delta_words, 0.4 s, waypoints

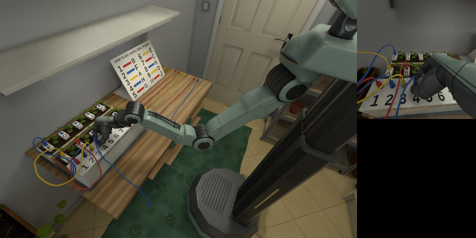R -309 660 471, -37 85 -37, -67 3 74, 8, tips 19 38 148, 22 76 150, 8 54 77, -13 51 69. Base. Camera 1613, 6 72 69, 100 -9 0

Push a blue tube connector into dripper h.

R right 16 up 16 away 14 open 2t500497501i499501500m500497510r500497509
